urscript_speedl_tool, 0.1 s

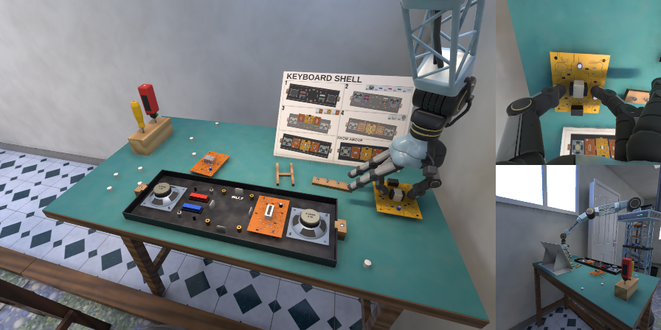R 399 479 500, 0 100 0, -96 0 29, 45, tips 0 -35 175, 30 124 157, 0 33 178, -30 122 159. Base. Camera 523, -2 60 80, 100 4 0

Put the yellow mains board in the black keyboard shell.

speedl(in_tool([0.002, -0.003, 0.012, 0.00, 0.00, 0.00]), a=5)
rq_move(191)
set_thumb([0.000, 0.020, 0.000])
set_index([0.000, 0.000, 0.000])
set_middle([0.000, -0.010, 0.000])
set_ring([0.000, 0.000, 0.000])
set_base([0.000, 0.000, 0.00])
